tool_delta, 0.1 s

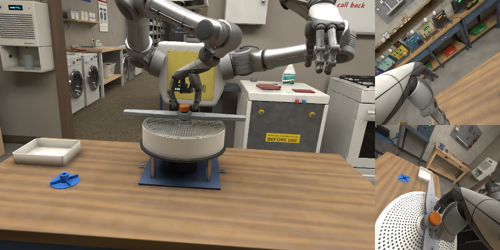R 0 207 834, 0 100 0, -88 0 47, 46, tips 13 19 134, 25 82 135, 7 82 135, -11 44 71. L 311 60 694, 0 100 0, 6 0 100, 104, tips 9 10 133, 26 -112 135, 6 -113 135, -11 -44 71. Base. Camera 1245, 1 31 95, 100 -4 0

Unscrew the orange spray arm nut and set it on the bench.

R500500501500499556501t500501500m500500500r500500499 L500500500t500500500i500500500r500500500 B500500500
